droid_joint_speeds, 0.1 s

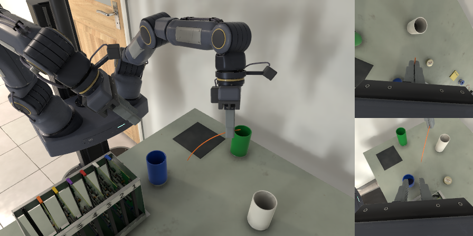R joints -31 24 -21 73 20 67 116, 542 -55 1091, 26 54 -80, 93 -37 4, 24. L joints -20 55 -31 26 16 84 41, 696 123 1042, 31 -20 -93, 56 -75 35, 0. Torso joints 411. Camera 995 -276 1479, -61 48 -63, 63 78 -1

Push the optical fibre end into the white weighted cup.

[0.00, 0.00, 0.00, 0.00, 0.00, 0.00, 0.00, 0.78, -0.15, -0.01, -0.09, 0.18, -0.28, -0.73, -0.64, 1.00, 0.000]
